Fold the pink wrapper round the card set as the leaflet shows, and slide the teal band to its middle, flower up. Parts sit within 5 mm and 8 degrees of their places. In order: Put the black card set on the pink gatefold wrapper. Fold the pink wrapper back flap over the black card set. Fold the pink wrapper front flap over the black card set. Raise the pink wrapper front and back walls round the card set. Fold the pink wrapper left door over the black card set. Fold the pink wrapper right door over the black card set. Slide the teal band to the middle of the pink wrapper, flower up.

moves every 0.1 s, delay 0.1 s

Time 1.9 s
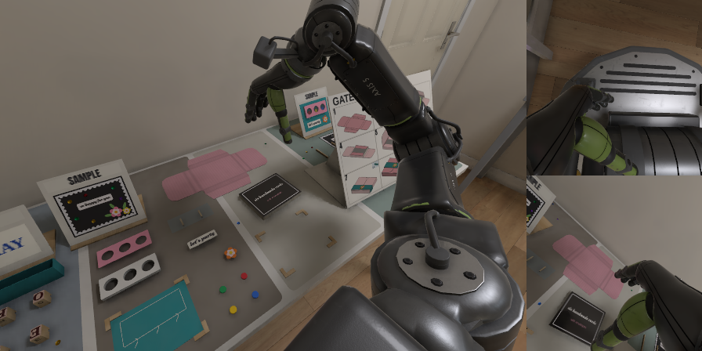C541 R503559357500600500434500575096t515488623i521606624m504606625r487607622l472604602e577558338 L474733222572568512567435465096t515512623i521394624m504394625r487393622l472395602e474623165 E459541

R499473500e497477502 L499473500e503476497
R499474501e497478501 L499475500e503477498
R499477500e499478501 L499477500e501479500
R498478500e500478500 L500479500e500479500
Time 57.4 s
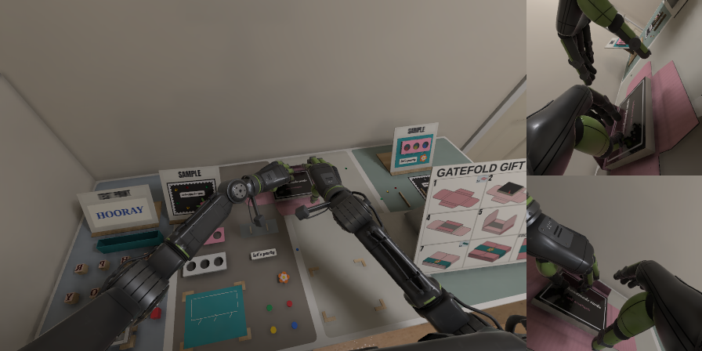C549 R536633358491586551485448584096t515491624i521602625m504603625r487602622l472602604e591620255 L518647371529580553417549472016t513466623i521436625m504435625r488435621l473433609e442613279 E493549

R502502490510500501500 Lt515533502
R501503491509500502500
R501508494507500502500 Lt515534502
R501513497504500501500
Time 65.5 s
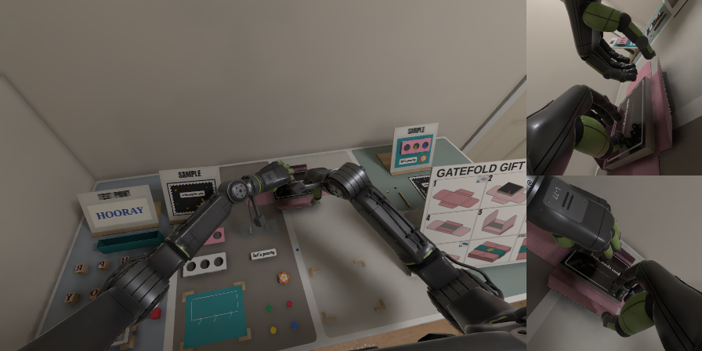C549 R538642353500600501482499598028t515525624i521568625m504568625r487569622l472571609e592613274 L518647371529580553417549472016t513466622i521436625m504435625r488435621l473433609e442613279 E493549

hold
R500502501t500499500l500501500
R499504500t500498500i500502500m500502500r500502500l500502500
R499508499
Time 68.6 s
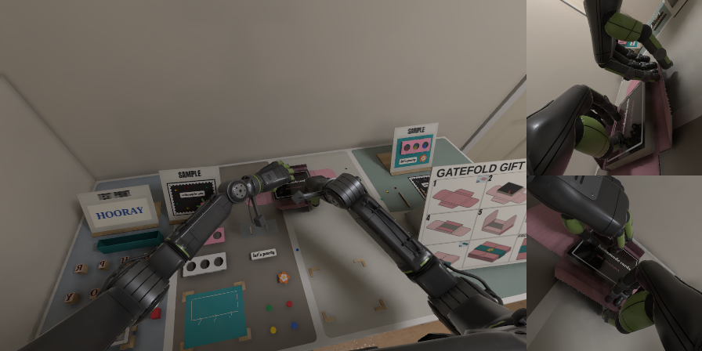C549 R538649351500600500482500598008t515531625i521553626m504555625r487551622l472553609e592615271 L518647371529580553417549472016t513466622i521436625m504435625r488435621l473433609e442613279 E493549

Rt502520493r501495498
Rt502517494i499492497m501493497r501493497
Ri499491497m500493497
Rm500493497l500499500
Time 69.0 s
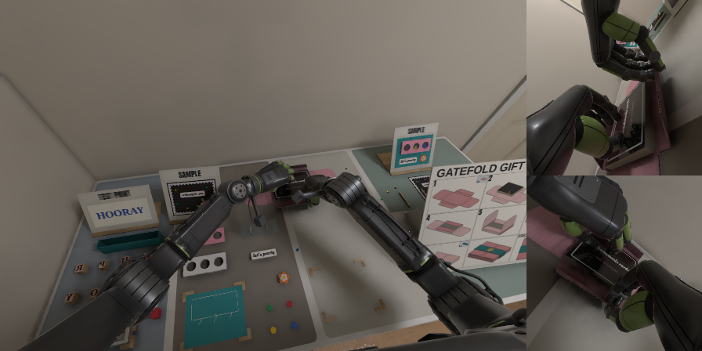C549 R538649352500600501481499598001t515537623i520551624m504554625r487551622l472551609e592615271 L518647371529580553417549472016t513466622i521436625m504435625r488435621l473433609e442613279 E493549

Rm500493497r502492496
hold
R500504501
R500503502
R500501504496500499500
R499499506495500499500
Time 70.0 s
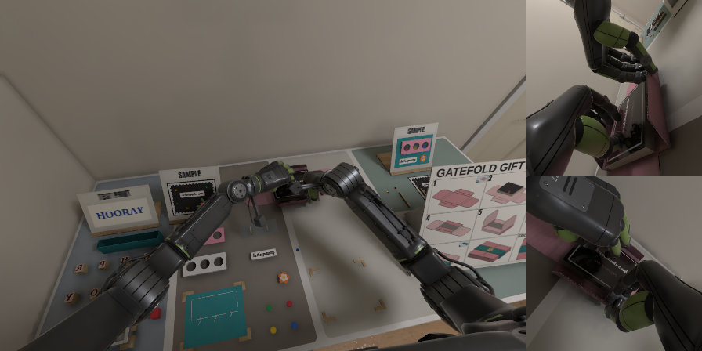C549 R537647354501600495482505598000t515537623i520550624m504551624r488549621l472550609e590614276 L518647371529580553417549472016t513466622i521436625m504435625r488435621l473433609e442613279 E493549

R498496512493500499500t502516495
R498496512492500499500
R498496512491500498500
R497498513491501498500
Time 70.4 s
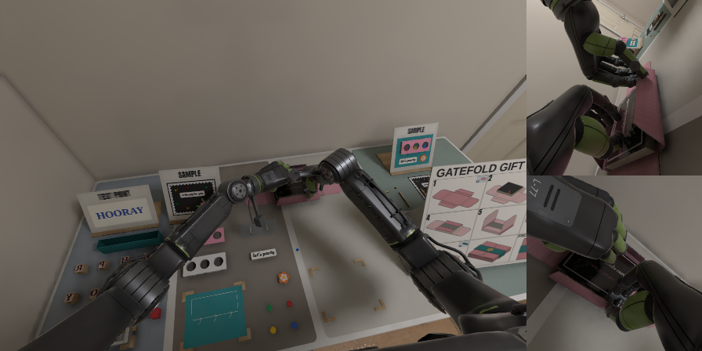C549 R537645358503599483482517597000t515538623i521550624m504550625r488550621l472549609e585611286 L518647371529580553417549472016t513466622i521436625m504435625r488435621l473433609e442613279 E493549

R498499514491501498500
R498500513491500498500t503515494
R498501513492500498500m500496497
R498502511493500499500
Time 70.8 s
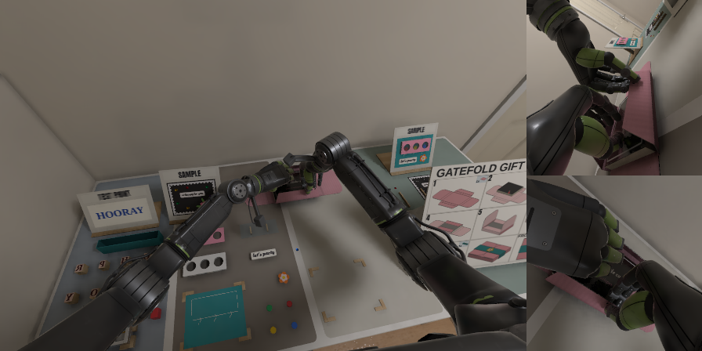C549 R536645361505596471482529594000t515538623i521550624m504550625r487550622l472549609e580608292 L518647371529580553417549472016t513466622i521436625m504435625r488435621l473433609e442613279 E493549

R498502509495500499500
R498502507497500499500m501496498r501493496
hold
hold
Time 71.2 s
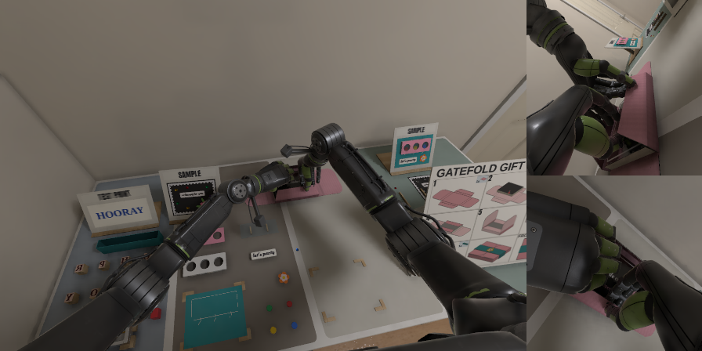C549 R535645364507593463483537591000t515538623i521550624m504550624r487551622l472549609e576605297 L518647371529580553417549472016t513466622i521436625m504435625r488435621l473433609e442613279 E493549

R499501502500501500500
hold
hold
R499501502501500500500t502510497i499495498m500497499r501495498
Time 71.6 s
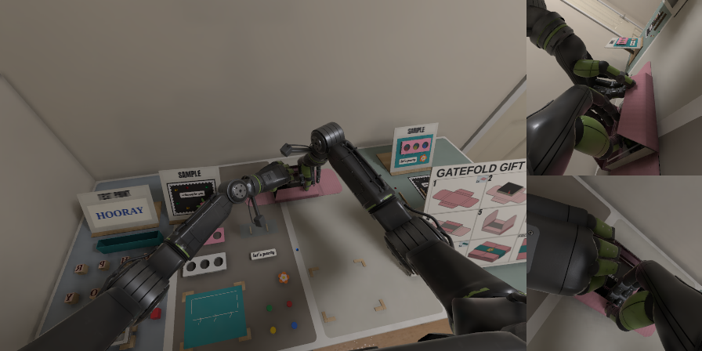C549 R535645364507593463483538591000t515538623i521550624m504550625r487551621l472549609e576605297 L518647371529580553417549472016t513466622i521436625m504435625r488435621l473433609e442613279 E493549

R499501503503500500500t500502500i500499500m500499500r500499500
R499501503504500500500t500498500i500502500m500502500r500502500l500502500
R499501503506500501500t500497500i500503500m500504500r500504500l500504500
R500501503507501501500t501494500i500509500m500510500r500509500l500508500
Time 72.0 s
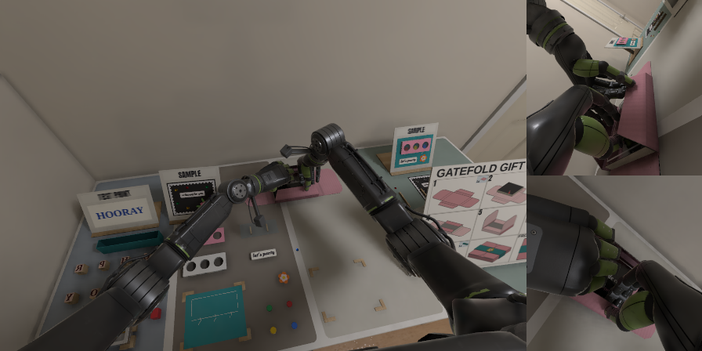C549 R535645365506594467482534593001t514536624i521551625m504551625r487552622l472550609e577605296 L518647371529580553417549472015t513466622i521436625m504435625r488435621l473433609e442613279 E493549

R500500503507501501500t501481500i500521500m500521500r500522500l499522500
R500500503506500501500t501479500i500519501
R500500504506500501500t501481499m500512500r501513499l500514500
R500501503506500501500t501488499i500505500l501508500
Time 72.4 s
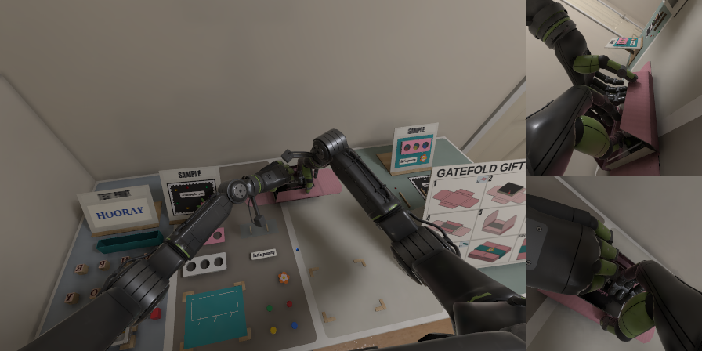C549 R535645366504597478482522596043t515514624i521572625m504572625r487573622l471572609e579608292 L518647371529580553417549472015t513466622i521436625m504435625r488435621l473433609e442613279 E493549

R501501503507500501500l501504500
R501501504507500501500t500503501i500501500
R500501503506500502500t500508501
R500500503506500502500t499510501
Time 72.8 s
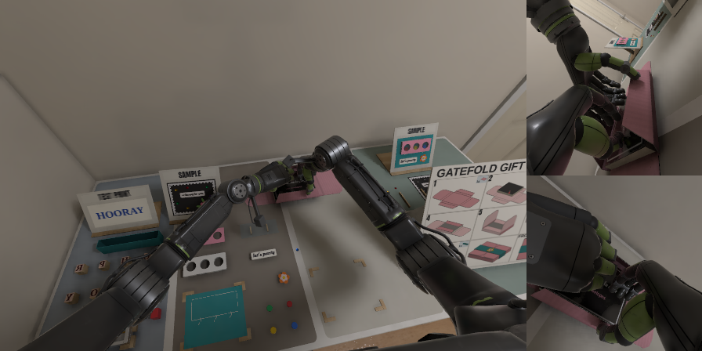C549 R535645367503599487482513597048t515510624i521573625m504573625r488574621l472576609e581609290 L518647371529580553417549472015t513466622i521436625m504435625r488435621l473433609e442613279 E493549

R500501503506500501500t500508501
R500501504507500501500t500506500
R500501503507500501500t500503500i500502500m500503500r500502500l500502500 Lt517533503
R500500503506500501500t500501500
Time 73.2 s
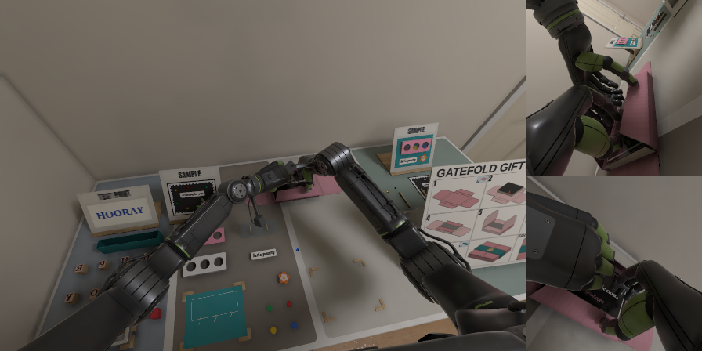C549 R535644368501600498482502598040t515518624i521574625m504573625r488574621l472576609e583611285 L518647371529580553417549472015t513466622i521436625m504435625r488435621l473433609e442613279 E493549

R500500504506500501500t500497500i500504500m500505500r500504500l500505500
R499500504506500501500t499496500
R499499504505500501500t499493500i500505500m500505500r500505500l500505500
R500499504505500501500t500494500
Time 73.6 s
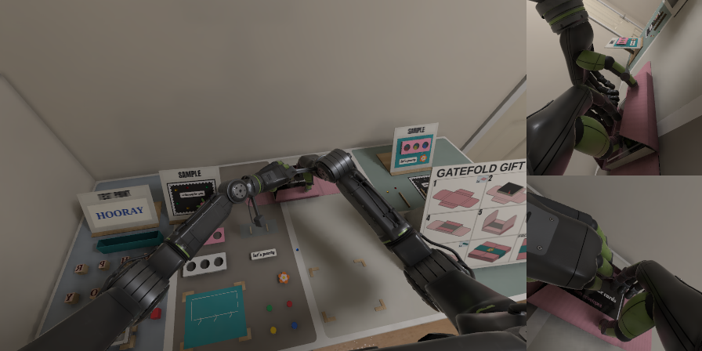C549 R534644369499600507482493598050t515513625i521578625m504578625r488578621l472581609e584613283 L518647371529580553417549472015t513466622i521436625m504435625r488435621l473433609e442613279 E493549

R500500504506500501500t500492500i500506500m500505500r500506500l500505500
R499500504506500501500t500494500i500504500
R499500504505500501500t500492499i500506500m500505500r500506500l501505500
R500500504505500501500
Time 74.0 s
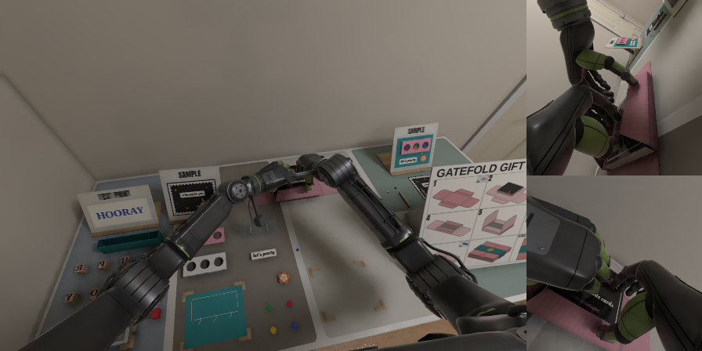C549 R534643371498599515482485597064t514504624i521584626m504584625r487585621l472587609e585614280 L518647371529580553417549472015t513466622i521436625m504435625r488435621l473433609e442613279 E493549

R500500504506500501500t501493499i500505500m500506500r500505500l500504499
R499500504506500502500t501495500
R499500504505500501500t501494500i500505500m500506500r500505500l500505498
R500500504505500501500
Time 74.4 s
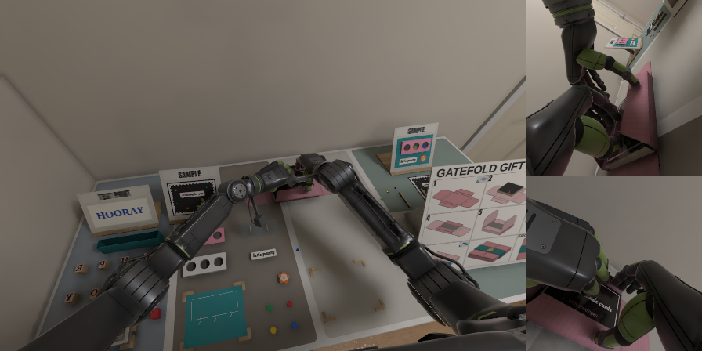C549 R534642372496597523482477596076t515498624i521589626m504589625r487589621l472590609e585615278 L518647371529580553417549472015t513466622i521436625m504435625r488435621l473433609e442613279 E493549

R499500504505500501500t501494500i500505500m500505500r500505500l500504498
R499501505504500501500l500503499
R499501505503500501500t500495500i500505500m500505501r500505500l500503499
R499502506m500504500l500503499
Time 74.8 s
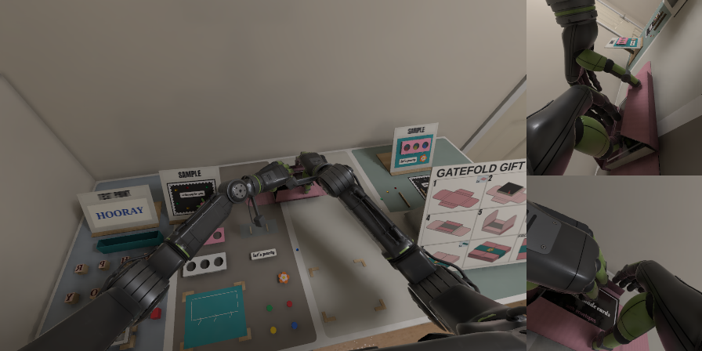C549 R533641373495595529483470594089t515490624i521595626m504595625r487595621l472596606e585616276 L518647371529580553417549472015t513466622i521436625m504435625r488435621l473433609e442613279 E493549

R499502506500500500500t501496499i500506500m500505500r500506500l500504498 Lt516533503
R499502506499500500500t501498499
R499502506499500500500
Rt501501500m500501500
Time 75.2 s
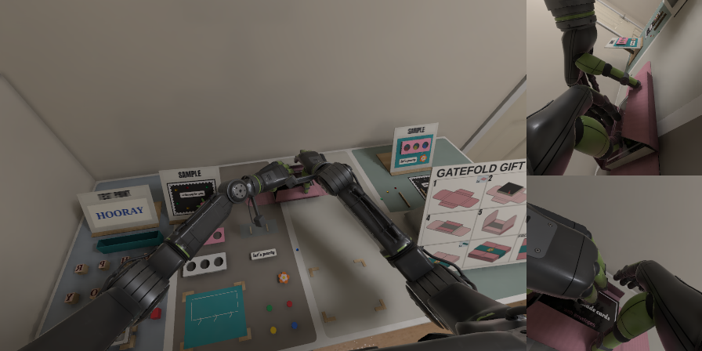C549 R533642375495596529483471594096t515486622i521601626m504600625r487601621l472599605e584616278 L518647371529580553417549472015t513466622i521436625m504435625r488435621l473433609e442613279 E493549

Rt501503501
Rt501504501
Rt501505501
Rt501503500i500502499m500503500r500503500l500503498 L499524496
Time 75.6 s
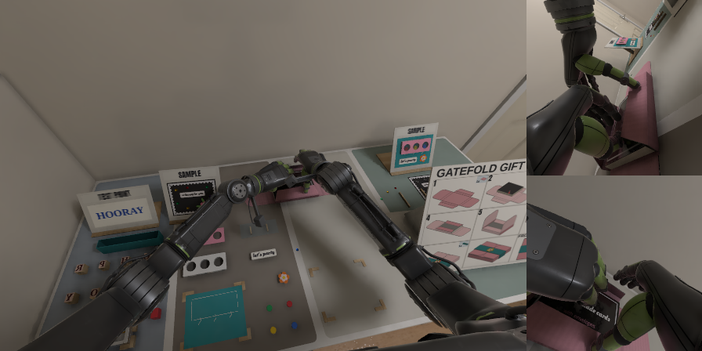C549 R533642375495596529482471594096t515488622i521601626m504600625r487601621l472599605e584616278 L518647371529580553417549472015t513466622i521436625m504435625r488435621l473433609e442613279 E493549

R500501504499500500500t501503501 L500533496495501501500
R499501506t501502501i500503499m500504500r500503500l499504498 L501544497494501502500
R499502507499500500500t501501501i500504499m500504500r500503500l499505497 L501546497494501503500t517533504
R502504503 L501500504500500500500t517540505i500497500m500498500r500497500l500498500
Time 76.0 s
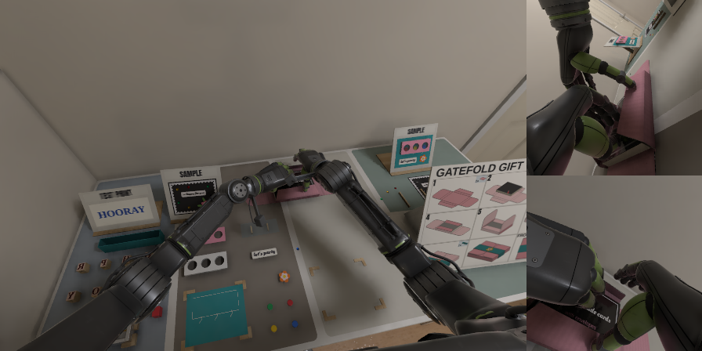C549 R533641377495596528482472594096t515489623i521604624m504604625r487605621l472601604e584615281 L519650373528580553417548471007t511458617i521436625m504435625r488435621l473433609e445613282 E493549

Rt501500500 Lt518544507
Lt516539503i500498500m500498500l500498500
R500498499501500500500t499501500
R500499499 Lt508526500
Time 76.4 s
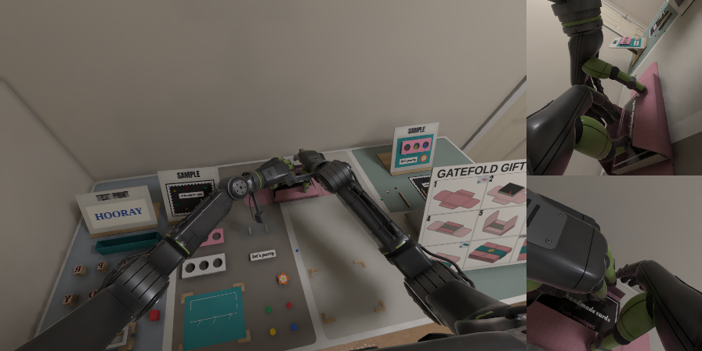C549 R532642375495596527483472594096t517488623i521606624m504606625r487606621l473601604e583615278 L519644372529579554418549472028t521476624i521433625m504433625r488432622l473431609e442612279 E493549

Rt498502501 Lt507526500
Lt506525501
Rt498503501 L497516496t505524501
Rt498502500 L497517496t504524501
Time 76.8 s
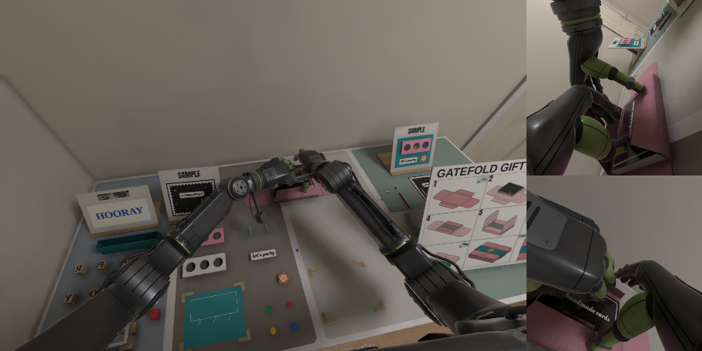C549 R533642375495596528483472594096t517489624i521606624m504606625r487606621l473601604e584615278 L519645372529579554418550472027t520476624i521433625m504433625r488432622l473431609e442612280 E493549

Rt497501500 Lt503523501
L497517497t503523501
Rt497500500 Lt503523501
Lt502522501
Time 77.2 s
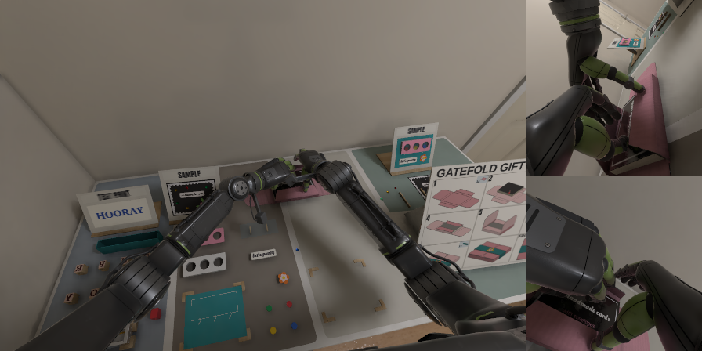C549 R533642375495596528483472594096t516490623i521606624m504606625r487606621l473601604e584615278 L519645372529579554418550472026t518474624i521433625m504433625r488432622l473431609e443612280 E493549

Rt498500499 Lt502522502
Rt499502500i500498501m500498500r500499500l499502499 Lt502522502
R499501502 Lt502522502
R499501503499500500500t499500499i500501500m500501500r500501500l499504498 Lt501522502
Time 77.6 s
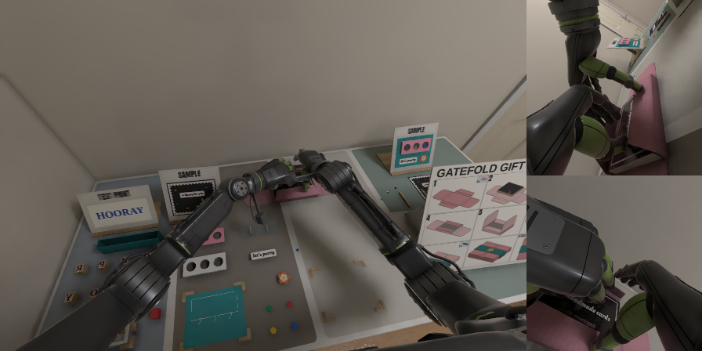C549 R533642375495596528483472594096t515489623i521605625m504605625r487605621l472601604e584615278 L519645372529579554418549472025t517473624i521433625m504433625r488432622l473431609e443612280 E493549

R498502505498500499500t500499499
R498502506498500499500t500497498i500504498m500505499r500504499l500503498 Lt501522502
R497502506498500500500t499499498l500504497
R497503505498500500500t501498497i500506497m500505497r500505497l500506496 Lt501521502
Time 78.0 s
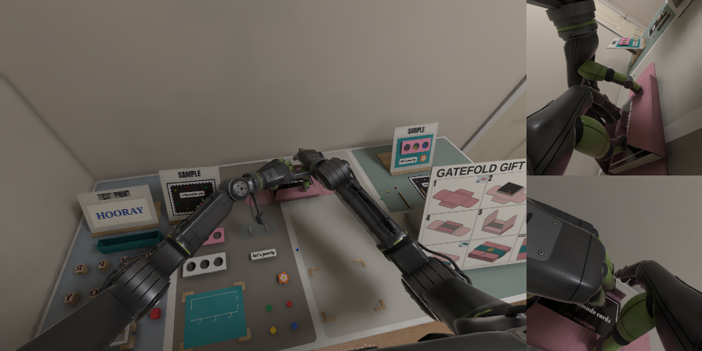C549 R532642376496597525482474595096t514486621i521606624m504608625r487608621l472604603e583615280 L519645372529579554418549472025t516473624i521433625m504433625r488432622l473431609e443612280 E493549

R497503506498500499500i500506497l499508495
R497504507497500499500t505496498i500509495m500505496r500506497l500507495 Lt500521501
R497505508496500499500i500507496l500504497
R497506508496500500500t503493497i500511494m500506497r500505497l500504496
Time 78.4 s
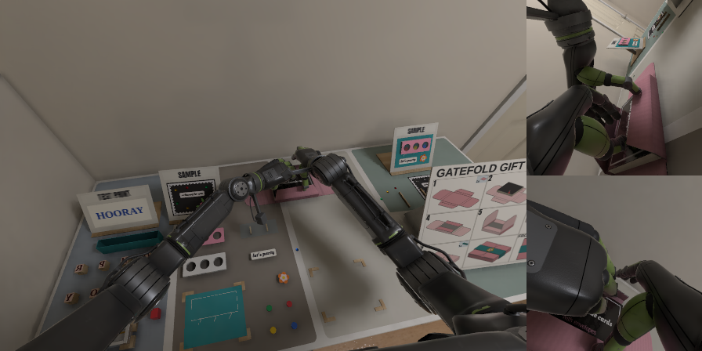C549 R531643378497598521482478596096t516483618i521609623m504613621r487614618l472610598e581614283 L519645372529579554418549472024t515473624i521433625m504433625r488432622l473431609e442612280 E493549

R497506508495500500500t500494496i500510494m500504498 Lt501521502
R498507508495500499500t497491493i500507495m500505497r500505496l500505496
R498509507496500499500t496492492i500506495l500504497
R498511507496500499500t498493490i500508494m500505496r500506496l499506495
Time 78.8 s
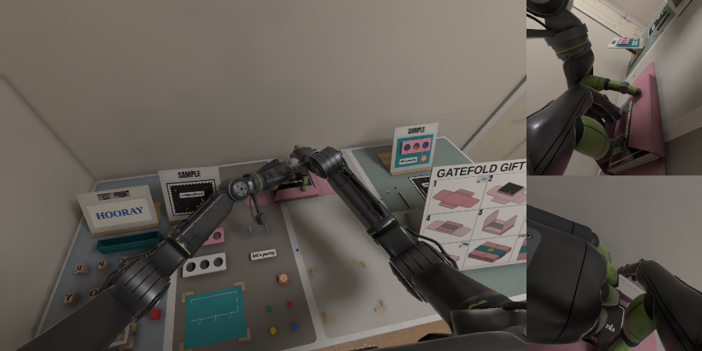C549 R530646381498599514482486597096t514473614i521615620m504618618r487619614l472613596e578612287 L519646372529579554418549472024t514472623i521433625m504433625r488432622l473431609e443612280 E493549

R498513507495500499500t499496492i500508493l499505495
R499512507496500499500t500495492m500504497r500504497l499505495
R500510505497500499500t502494492
R500507503498500499500t504493492
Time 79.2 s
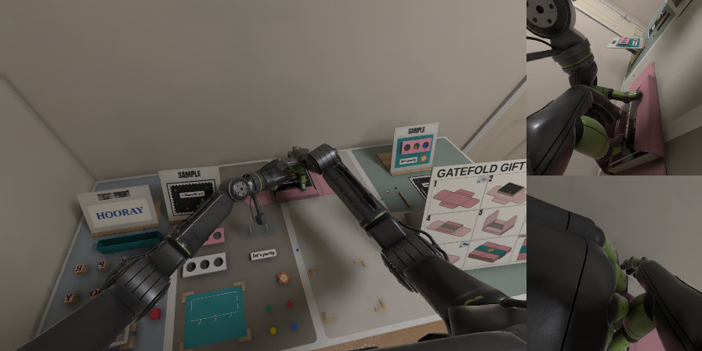C549 R530651383499600507482492598096t510470609i521624613m504623614r487624611l471619591e575610291 L519646372529579554418549472023t514472623i521433625m504433625r488432622l473431609e443612280 E493549

R501506501499500500500t506493492m500501499
R502505498t507493493
R502504494t508494494
R502501490t505498500i500500499m500501499r501501499l500501499 L497510499t502522502
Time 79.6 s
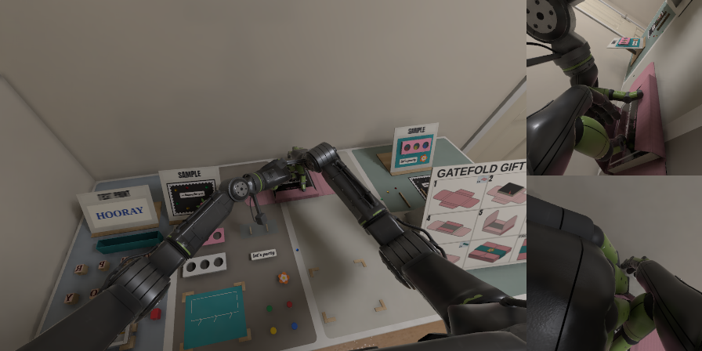C549 R530652383499600505482495598096t512466607i521624613m504625613r487625610l471620589e574610291 L519646372529579554418549472024t514472623i521433625m504433625r488432622l473431609e443612280 E493549

R501494487t503500501i500499500m500499500 L497503498
R499488483 L495492497
R496486478i500501499m500501499r500501499l500501499 L491478495
R495488478t500499500i500504497m500504497r500503497l499502497 L483469492t503512501
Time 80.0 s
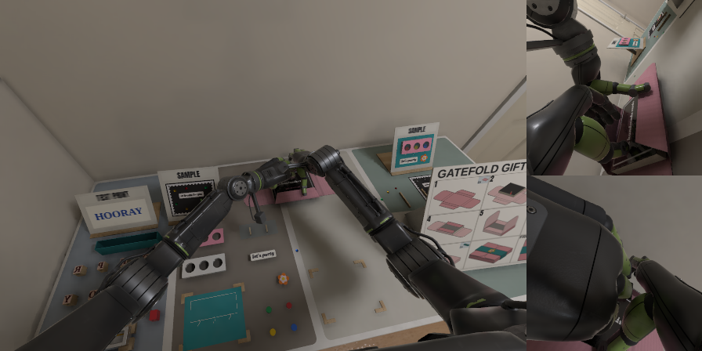C549 R529648375499600505482495598096t515466608i521623612m504624613r488626609l471621588e577612285 L517642370528580553417548471042t516490626i521433625m504433625r488432622l473431609e440613277 E493549

R496491485500500499500i500505496m500505496r500504497l499503497 L472467490t500492500
R497495494499500499500t500498499i500505496m500504497r500504497l499503496 L462472489t499483499
R497497498498500500500m500503498 L459476490t498483499
R497498499t500499499r500501498 L464481491t499489499
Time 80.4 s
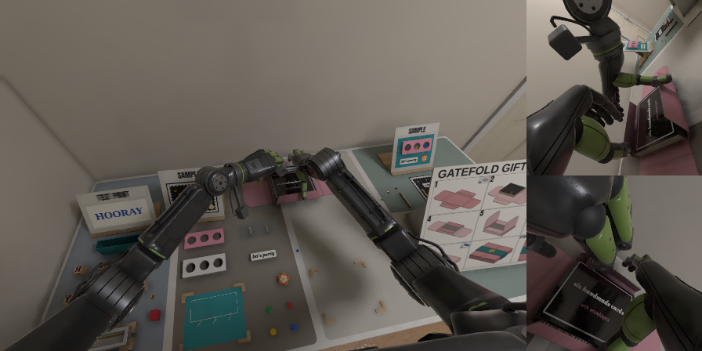C549 R529646371499600504482496598096t515465607i521629608m504629609r488630606l470624584e578613285 L503629366529580553417549471030t515478625i521433625m504433625r488432622l473431609e427613274 E493549

R498498499499500500500m500501499 L475487493
L486492496
L494496498
R500499499
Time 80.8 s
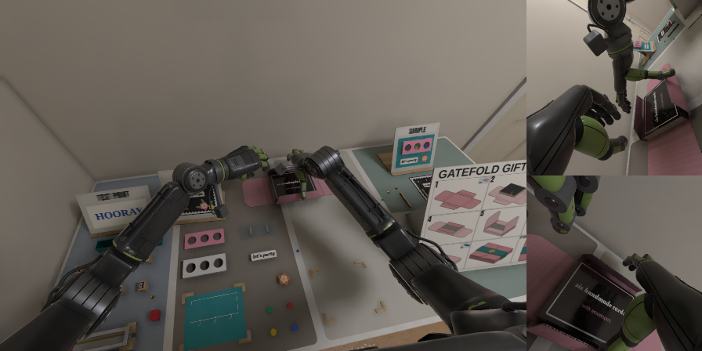C549 R528646371499600503482497598096t515464606i521630607m504630608r488630604l469625583e578613285 L496626364529580553418549471026t515474625i521433625m504433625r488432622l473431609e421612272 E493549

hold
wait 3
R499498498
R499497496
hold
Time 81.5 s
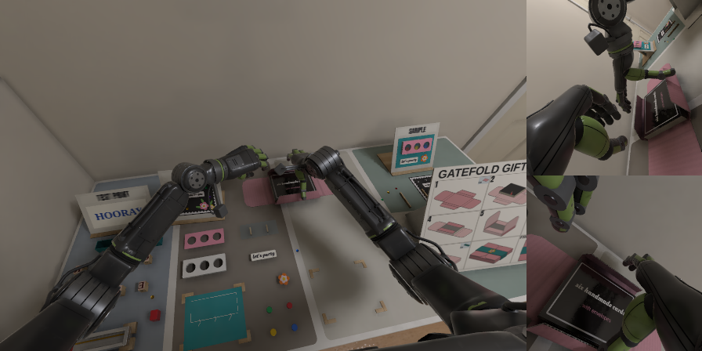C549 R528645371499600503482497598096t515464606i521630607m504630608r488630604l469625583e578613285 L496626364529580553417549471025t515474625i521433625m504433625r488432622l473431609e421612272 E493549

hold
R499499499
hold
R499500499
R499506500
R498512500
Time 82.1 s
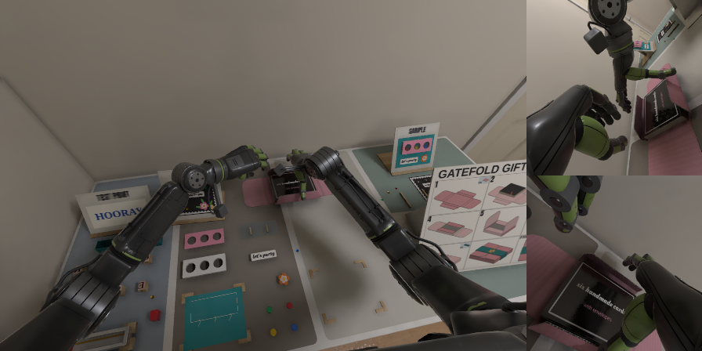C549 R528646370499600503482497598096t515464606i521630607m504630608r488630604l469625583e578613285 L496626364529580553417549471025t515474625i521433625m504433625r488432622l473431609e421612272 E493549

R498515500
R499515499
R500511499
R500506499t501500500
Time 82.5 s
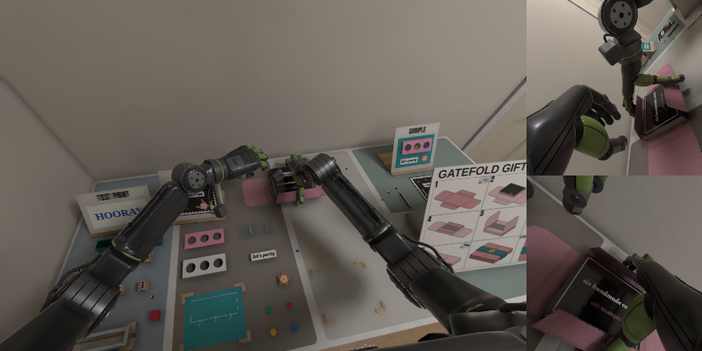C549 R527652370499600503482497598096t515464606i521630607m504630608r488630604l469625583e577614284 L496626364529580553417549471025t515474625i521433625m504433625r488432622l473431609e421612272 E493549

R500503499
hold
hold
Ri500494505m500495504r500495505l501497504
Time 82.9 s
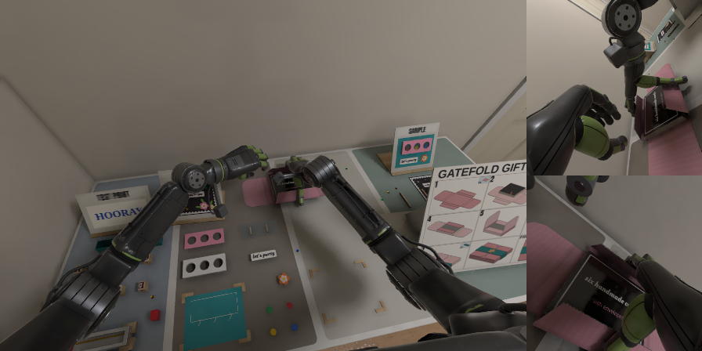C549 R527653371499600503482497598096t515463606i521630607m504630608r488630604l469625583e577614283 L496626364529580553417549471025t515474625i521433625m504433625r488432622l473431609e421612273 E493549

hold
Ri500494505m500495504r500496504l501497504
Ri500494504m500495504r500495504l501496504
Ri500499500m500496504r500495504l501496505
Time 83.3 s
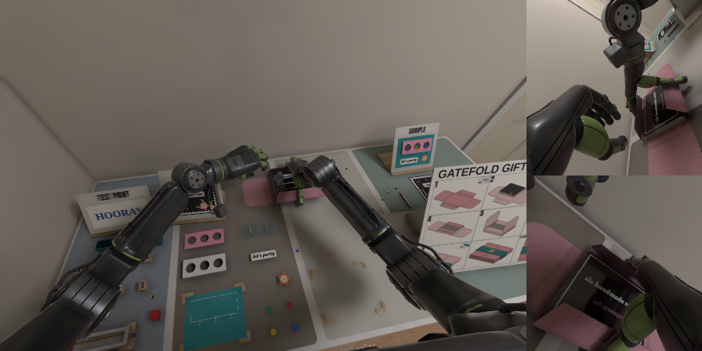C549 R527653371499600503482497598096t515463606i521624612m504625612r488626609l470622588e577614283 L496626364529580553417549471025t515474625i521433625m504433625r488432622l473431609e421612273 E493549

R500499499m500496504r500495504l501496504
Rt500502502i500498501m500500499r500495504l501496504
Rt500505504i500496503m500500499r500499500
Rr500499500
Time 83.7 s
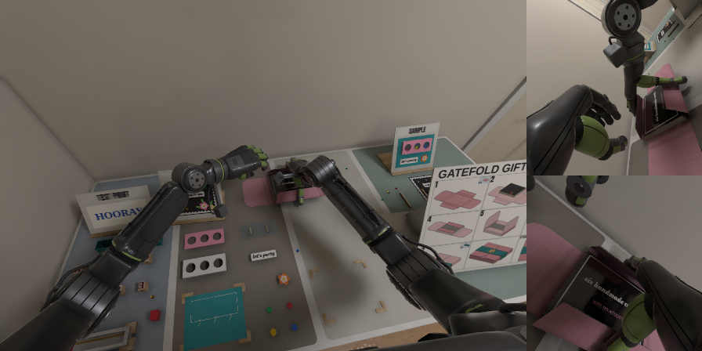C549 R527653371499600503482497598096t515464607i521622613m504623615r488621613l472616593e577614283 L496626364529580553417549471025t515474625i521433625m504433625r488432622l473431609e421612272 E493549

Rm500498501r500499501l500498502
R500499499t500503502i500497502r500499500
Ri500496502r500499501
Rm500498501r500498501l500499501
